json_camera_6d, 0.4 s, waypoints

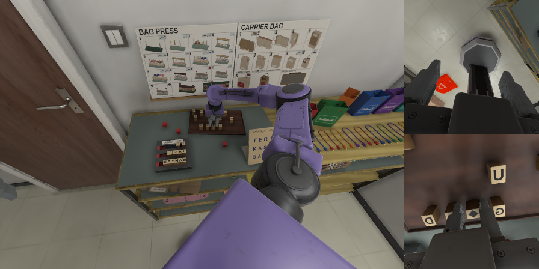R 64 -62 877, 0 63 77, 100 -1 1, 27. L -394 134 258, 0 63 78, 69 -56 45, 94. Head -46 51. Camera 691, 0 -63 -78
{"right": {"position": [0.064, -0.062, 0.877], "rotation": [-0.008, -0.775, 0.632, 1.000, -0.005, 0.005], "gripper": 0.027}, "left": {"position": [-0.394, 0.134, 0.258], "rotation": [-0.722, -0.538, 0.435, 0.692, -0.561, 0.454], "gripper": 0.094}, "head": [-0.807, 0.890]}

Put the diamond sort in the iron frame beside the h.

{"right": {"position": [0.064, -0.058, 0.881], "rotation": [-0.008, -0.775, 0.631, 1.000, -0.005, 0.006], "gripper": 0.027}, "left": {"position": [-0.394, 0.135, 0.257], "rotation": [-0.725, -0.536, 0.433, 0.689, -0.563, 0.456], "gripper": 0.094}, "head": [-0.806, 0.890]}
